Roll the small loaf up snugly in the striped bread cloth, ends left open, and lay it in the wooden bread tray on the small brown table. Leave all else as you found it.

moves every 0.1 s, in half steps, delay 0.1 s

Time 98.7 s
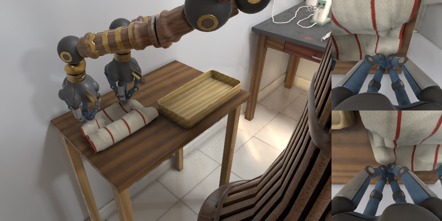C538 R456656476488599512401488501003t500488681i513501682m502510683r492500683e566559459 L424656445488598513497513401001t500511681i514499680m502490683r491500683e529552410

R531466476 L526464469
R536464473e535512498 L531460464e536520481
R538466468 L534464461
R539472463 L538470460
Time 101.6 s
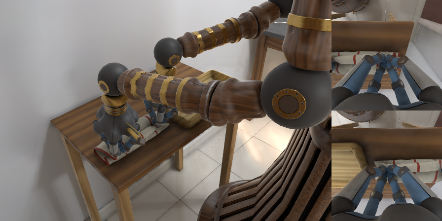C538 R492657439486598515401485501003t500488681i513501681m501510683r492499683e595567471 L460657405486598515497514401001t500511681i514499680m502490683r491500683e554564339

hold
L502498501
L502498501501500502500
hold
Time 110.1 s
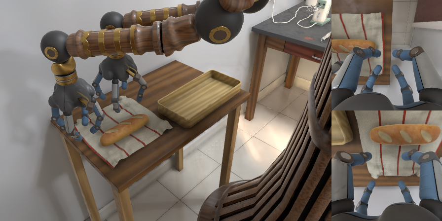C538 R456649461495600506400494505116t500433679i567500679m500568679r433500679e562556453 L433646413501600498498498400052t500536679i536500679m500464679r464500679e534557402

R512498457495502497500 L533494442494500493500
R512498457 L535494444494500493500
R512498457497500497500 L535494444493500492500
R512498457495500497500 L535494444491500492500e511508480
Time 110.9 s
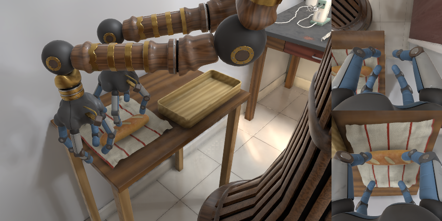C538 R461649441500600501400499507116t500433679i567500679m500568679r433500679e563555448 L447644387511599489497489401052t500536679i536500679m500464679r464500679e543563387

R508498479 L518496476
R505498490498500501500 L512498490498500499500
hold
hold
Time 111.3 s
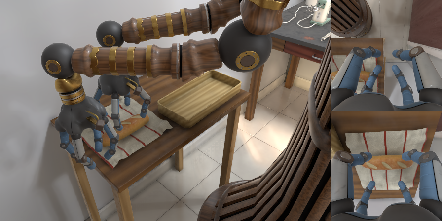C538 R462649439500600500400500507116t500433679i567500679m500568679r433500679e564555448 L449643385512598488497488401052t500536679i536500679m500464679r464500679e544564385

hold
L502498499
hold
R502506499t500505500i495500500m500495500r505500500
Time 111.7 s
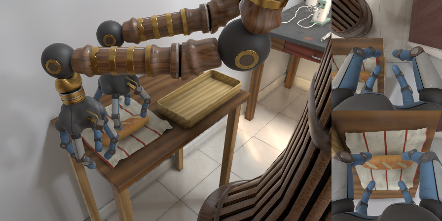C538 R462649439500600500400500507115t500433679i567500679m500567679r433500679e563555448 L448643385512598488497488401052t500536679i536500679m500464679r464500679e544564385

R501522496500498500500e485490490
R501532496500496500500t500505500i495500500m500495500r505500500
R501538496t500504499i495500499m500495499r505500499
R499536498500498500500t500501500i499500500m500499500r501500500
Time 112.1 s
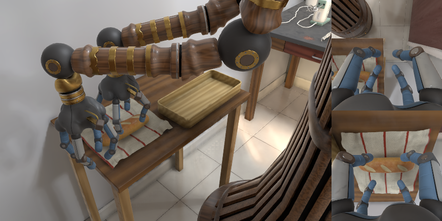C538 R461656438500600500400500505104t500438679i562500679m500562679r438500679e560553446 L448643385512598488497488401052t500536679i536500679m500464679r464500679e544564385

R502532499
R502528501t500499500
R502526501
R502518501
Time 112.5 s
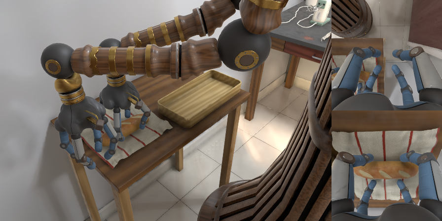C538 R461664438501600500400501504104t500438679i562500679m500562679r438500679e557552447 L448643385512598488497488401052t500536679i536500679m500464679r464500679e544564385

hold
hold
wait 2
Rt500506500i494500500m500494500r505500500
Rt500511500i488500500m500489500r511500500
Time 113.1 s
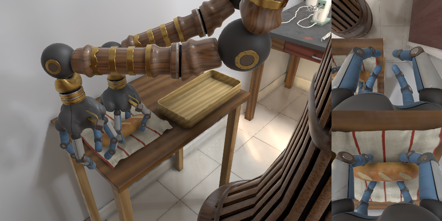C538 R461664438500600500400500504102t500439679i561500679m500561679r439500679e556552447 L448643385512598488497488401052t500536679i536500679m500464679r464500679e544564385

Rt500512500i488500500m500488500r512500500
Rt500512500i487500500m500488500r512500500
Rt500501499i498500499m501498499r502500499
Rt500503498i494501497m501494497r506499497
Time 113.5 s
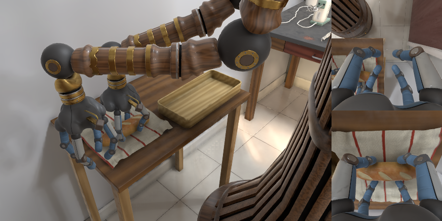C538 R461664438500600500400500504084t500449679i551499679m499553679r447501679e556552447 L448643385512598488497488401052t500536679i536500679m500464679r464500679e544564385

Rt500506497i490502496m502490496r511498496
Rm502489497
Rm502491498
Rr508497498
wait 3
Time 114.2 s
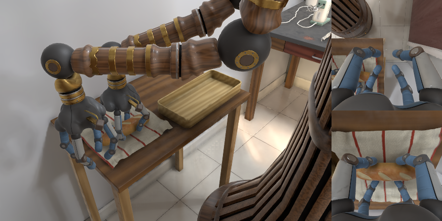C538 R461664438500600500400500504078t500451678i548500678m499549678r451500677e556552447 L448643385512598488497488401052t500536679i536500679m500464679r464500679e544564385

hold
Ri493503498m503494498
hold
Rr506497499
hold
R502492501t500505499
R502478501
R497474509
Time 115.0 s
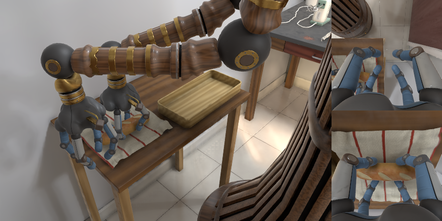C538 R461662438500600500400500504078t500451678i548500678m499549677r451499678e557552447 L448644385512598488497488401052t500536679i536500679m500464679r464500679e544564385

R487480520500498500500
R480492525i494502498
R482506522500498500500
R490514515
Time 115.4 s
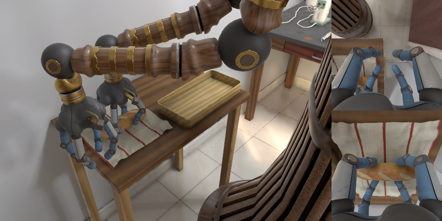C538 R457661443501600500400501503078t500451678i548500677m499549677r451499678e553550448 L448644385512598488497488401052t500536679i536500679m500464679r464500679e544564385

R498518507
R502514501
hold
hold
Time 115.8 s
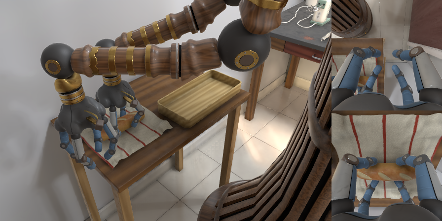C538 R456664443500600500400500503078t500451678i548500677m499549677r451499678e551549449 L448643385512598488497488401052t500536679i536500679m500464679r464500679e544564385

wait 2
Rt500502499i497501499m501497499r503499499
Rt500499500i499500500m500499500r501500500
R502498501i501500500m500501500r499500500
Rt500499500i502500500m500502500r498500500
Rt500498500i502501500m501503500r498499500
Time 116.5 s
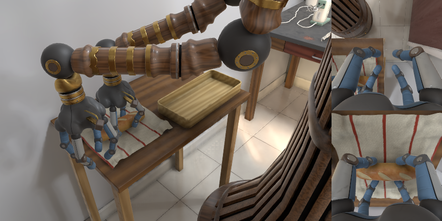C538 R456664443500600500400500503082t500450678i550499678m499551678r449500678e551549449 L448643385512598488497488401052t500536679i536500679m500464679r464500679e544564385

Rt500497500i503501500m501503500r497499500
Rt500492500i509501500m501508500r492499500
Rt500492501i509501501m501508501r491500501
Rt500495501i506500501m501505501r495500501
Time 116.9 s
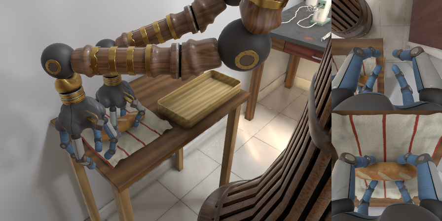C538 R456664443500600500400500503095t500442678i557500678m500557678r442499678e551549449 L448643385512598488497488401052t500536679i536500679m500464679r464500679e544564385

hold
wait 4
R502490501
R502474501
R504458501
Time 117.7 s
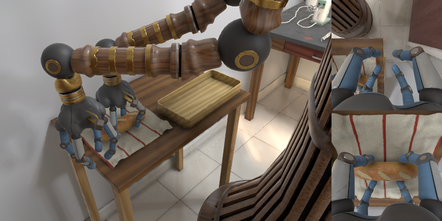C538 R456662443500600500400500503099t500441679i559500679m500559679r441499679e552550449 L448644385512598488497488401052t500536679i536500679m500464679r464500679e544564385

R504448501
R502448501
R502456499e508500491
R502470499e502498491
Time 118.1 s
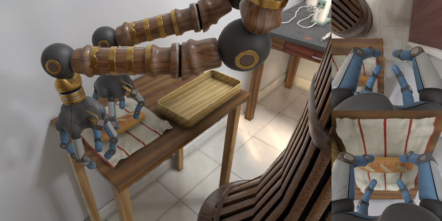C538 R456651443500600500400500503099t500441679i559500679m500559679r441499679e557552448 L448643385512598488497488401052t500536679i536500679m500464679r464500679e544564385

Re496496495 L502498501
R502498501500500500500
hold
hold
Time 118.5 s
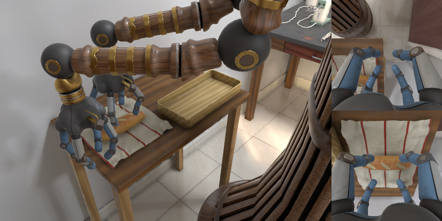C538 R456650443500600500400500503099t500441679i559500679m500559679r441500679e558552447 L448643385512598488497488401052t500536679i536500679m500464679r464500679e544564385

R513498500t500506500i495500500m500495500r506500500 L507500504
R525500499498500499500t500512500i489500500m500489500r511500500 L511504509
R538504495495500497500t500513500i488500500m500488500r512501500 L517508514
R548506492497500497500t500513500i488500500m500488500r512501500 L520512517
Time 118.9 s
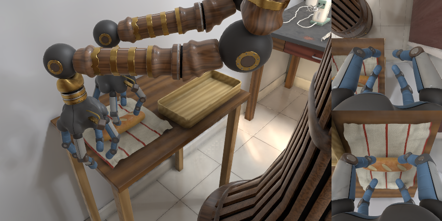C538 R462650442501600498400501503076t500453679i549500679m500548679r451500679e562555448 L451645387512598487497488401052t500536679i536500679m500464679r464500679e545565384

R555506490496500495500t500513500i488500500m500488500r513500500 L523514522
R562506490494500495500t500506500i489500500m500489500r511500500 L526516526
R566508491494500493500t500505500i495500500m500495500r506500500 L529518527
R566508491494500493500i499500500m500499500 L529520529
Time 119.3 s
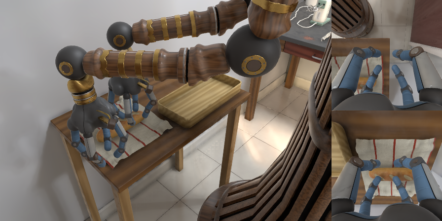C538 R474652439504600496400505503056t500463679i538500679m500538679r462500679e573560452 L455649392512598487497487401052t500536679i536500679m500464679r464500679e548566380

R566508489494500493500t500506498i495500498m500496498r505500498 L529522529
R566508489494500493500t500501500i498500500m500498500r502500500 L529522527
R566508491492500494500t500499500 L524524524
R566508491493500496500 L520528519
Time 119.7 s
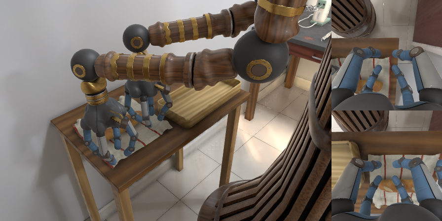C538 R488653437508599491400509502051t500465679i536500679m500536679r465500679e584564460 L461654397512598487497487401052t500536679i536500679m500464679r464500679e550566376

R562512490494500495500 L514528513
R553520490494500493500 L508528506
R536530494 L503526503
R518536499 L502524501e496496522
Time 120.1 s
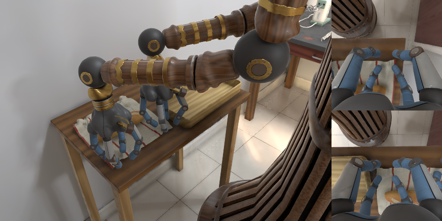C538 R500659435511599488401512502052t500464679i536500679m500536679r465500679e590566467 L462662399512598488497488401052t500536679i536500679m500464679r464500679e550566377

R508536500 L502520499
R502530499 L502516499
R502522499 L502510499
R502514501 L502506501
